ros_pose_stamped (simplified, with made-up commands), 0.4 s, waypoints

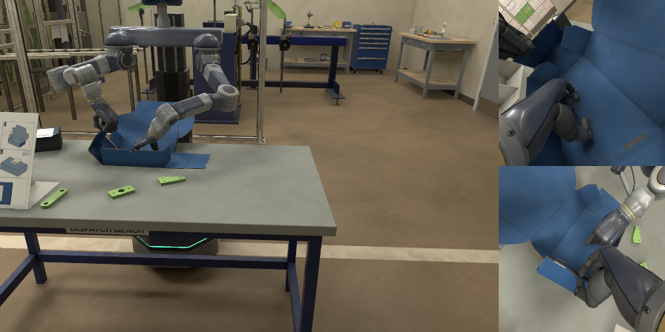R 505 -156 111, -12 -39 -91, 1 92 -39, 0, tips 17 33 108, 20 47 107, 7 44 64, -10 41 57, -22 41 52. L 510 7 -3, -5 1 -100, 19 98 0, 24, tips 18 -20 106, 17 -74 106, 6 -44 73, -10 -41 65, -22 -40 58. Base. Camera 1939 433 601, -92 -1 -40, -2 100 2
right_pose: {position: {x: 0.5046, y: -0.1563, z: 0.1108}, orientation: {x: -0.017, y: -0.978, z: 0.199, w: 0.056}}
right_gripper: {position: 0.0000}
right_thumb: {thumb_x: 0.0173, thumb_y: 0.0328, thumb_z: 0.1077}
right_index: {index_x: 0.0198, index_y: 0.0473, index_z: 0.1068}
right_middle: {middle_x: 0.0066, middle_y: 0.0437, middle_z: 0.0640}
right_ring: {ring_x: -0.0096, ring_y: 0.0407, ring_z: 0.0572}
right_little: {little_x: -0.0216, little_y: 0.0407, little_z: 0.0517}
left_pose: {position: {x: 0.5100, y: 0.0072, z: -0.0026}, orientation: {x: -0.094, y: -0.995, z: -0.005, w: 0.027}}
left_gripper: {position: 0.0239}
left_thumb: {thumb_x: 0.0177, thumb_y: -0.0197, thumb_z: 0.1056}
left_index: {index_x: 0.0166, index_y: -0.0737, index_z: 0.1061}
left_middle: {middle_x: 0.0061, middle_y: -0.0435, middle_z: 0.0726}
left_ring: {ring_x: -0.0095, ring_y: -0.0407, ring_z: 0.0646}
left_little: {little_x: -0.0216, little_y: -0.0395, little_z: 0.0582}
base: {forward: 0.0000, left: 0.0000, turn_left: 0.000}

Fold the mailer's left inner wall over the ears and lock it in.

right_pose: {position: {x: 0.5050, y: -0.1672, z: 0.1107}, orientation: {x: -0.020, y: -0.988, z: 0.142, w: 0.055}}
right_thumb: {thumb_x: 0.0181, thumb_y: 0.0372, thumb_z: 0.1029}
right_index: {index_x: 0.0218, index_y: 0.0387, index_z: 0.1003}
right_middle: {middle_x: 0.0066, middle_y: 0.0442, middle_z: 0.0634}
right_ring: {ring_x: -0.0106, ring_y: 0.0418, ring_z: 0.0560}
right_little: {little_x: -0.0216, little_y: 0.0418, little_z: 0.0506}
left_pose: {position: {x: 0.5077, y: 0.0070, z: -0.0179}, orientation: {x: -0.097, y: -0.995, z: 0.002, w: 0.032}}
left_gripper: {position: 0.0252}
left_thumb: {thumb_x: 0.0167, thumb_y: -0.0186, thumb_z: 0.1063}
left_index: {index_x: 0.0159, index_y: -0.0748, index_z: 0.1070}
left_middle: {middle_x: 0.0061, middle_y: -0.0435, middle_z: 0.0722}
left_ring: {ring_x: -0.0095, ring_y: -0.0407, ring_z: 0.0647}
left_little: {little_x: -0.0211, little_y: -0.0398, little_z: 0.0576}
base: {forward: 0.0000, left: 0.0001, turn_left: 0.000}
